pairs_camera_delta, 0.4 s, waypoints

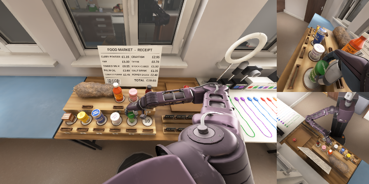R -43 147 569, -9 77 64, -90 -34 28, 36, tips 13 15 104, 20 63 105, 5 63 105, -9 35 47, -18 35 43. Base. Head -28 51. Camera 639, 0 -63 -77

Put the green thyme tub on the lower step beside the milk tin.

position x=+1 y=+10 z=+12 rotation rx=+0.4 ry=-0.4 rz=+0.3 grip=-14 thumb thumb_x=+0 thumb_y=+1 thumb_z=+0 index index_x=+0 index_y=+0 index_z=+0 middle middle_x=+0 middle_y=+0 middle_z=+0 ring ring_x=+0 ring_y=+0 ring_z=+0 little little_x=+0 little_y=+0 little_z=+0 | base forward=+0 left=+0 turn_left=+0.0 | head pan=+0.1 tilt=+0.0
